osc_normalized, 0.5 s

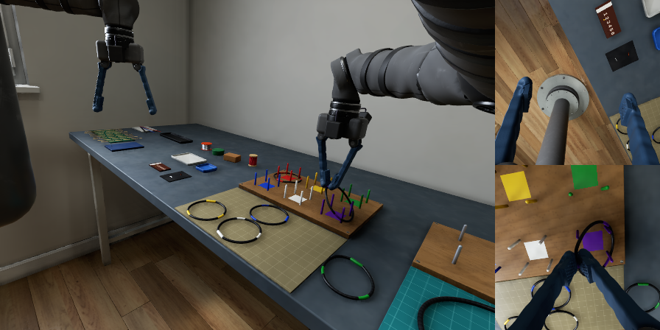R 648 -190 86, 0 0 -100, -23 -97 0, 3. L 480 338 210, 1 0 -100, 64 -77 0, 124. Camera 58 -290 301, 83 47 -31, 51 -86 8

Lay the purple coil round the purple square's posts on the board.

[0.017, 0.070, -0.185, 0.000, 0.000, 0.000, 1.00, 0.000, 0.000, 0.000, 0.000, 0.000, 0.000, -1.00]
